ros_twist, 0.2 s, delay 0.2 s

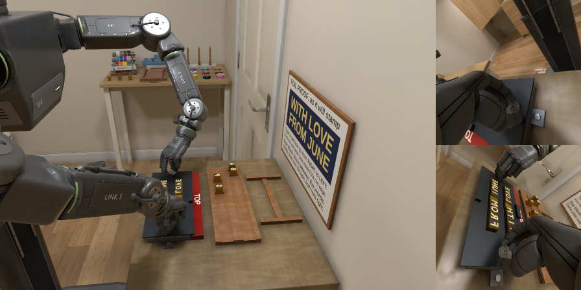R 402 -192 33, 0 2 -100, 49 87 2, 17, tips 11 25 104, 21 54 105, 4 55 105, -9 35 47, -18 35 43. L 405 48 35, -3 -3 -100, 71 70 -4, 18, tips 14 -23 104, 19 -54 105, 4 -53 105, -9 -35 47, -18 -35 43. Base. Camera 462 -766 555, 9 88 -47, 99 -11 0

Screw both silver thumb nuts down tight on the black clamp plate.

right_twist: {linear: {x: 0.000, y: 0.003, z: 0.003}, angular: {x: 0.02, y: -0.03, z: -1.80}}
right_gripper: {position: 0.003}
right_thumb: {thumb_x: 0.006, thumb_y: 0.001, thumb_z: 0.002}
right_index: {index_x: 0.001, index_y: 0.007, index_z: 0.002}
right_middle: {middle_x: 0.000, middle_y: 0.000, middle_z: 0.000}
right_ring: {ring_x: 0.002, ring_y: 0.008, ring_z: -0.002}
right_little: {little_x: 0.000, little_y: 0.000, little_z: 0.000}
left_twist: {linear: {x: 0.000, y: 0.000, z: 0.000}, angular: {x: -0.03, y: 0.01, z: -2.05}}
left_gripper: {position: 0.004}
left_thumb: {thumb_x: -0.010, thumb_y: 0.003, thumb_z: 0.005}
left_index: {index_x: 0.001, index_y: 0.005, index_z: -0.008}
left_middle: {middle_x: 0.000, middle_y: 0.000, middle_z: 0.000}
left_ring: {ring_x: 0.000, ring_y: 0.000, ring_z: 0.000}
left_little: {little_x: 0.000, little_y: 0.000, little_z: 0.000}
cmd_vel: {linear: {x: 0.000, y: 0.000}, angular: {z: 0.00}}
